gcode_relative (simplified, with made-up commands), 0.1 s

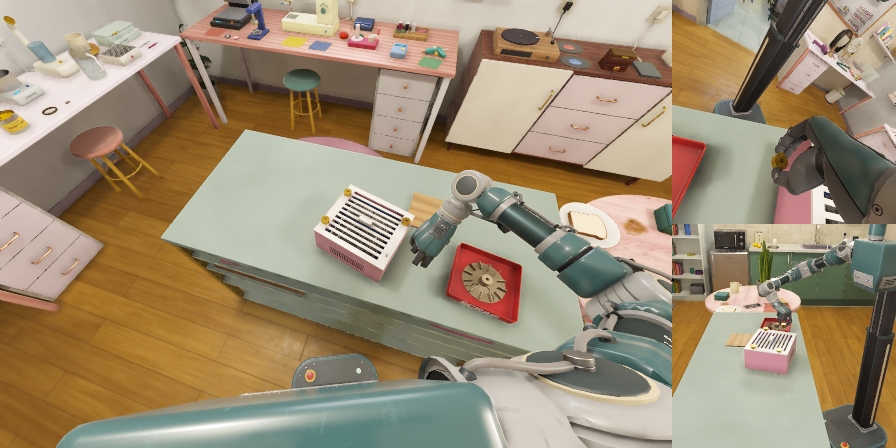R 371 -275 126, 1 1 -100, -66 75 0, 20, tips 15 28 124, 24 62 126, 6 63 125, -10 42 59, -21 40 54. Base. Head -5 58. Camera 121 -11 738, 53 -4 -85, -9 -100 0

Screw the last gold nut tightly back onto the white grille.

G91 G1 X1.9 Y9.7 Z7.4 A-0.3 B-0.1 C7.1 S4.9
